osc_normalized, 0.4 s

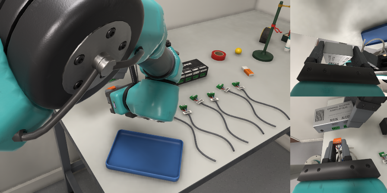R 658 -12 137, 12 88 -46, 99 -14 0, 19. L 722 82 152, -34 5 -94, -14 -99 0, 75. Camera 293 -460 574, 58 54 -61, 71 -71 5

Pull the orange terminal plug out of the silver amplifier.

[-0.005, -0.028, 0.002, 0.000, 0.000, 0.000, 0.99, 0.001, 0.000, -0.003, 0.000, 0.000, 0.000, -0.38]
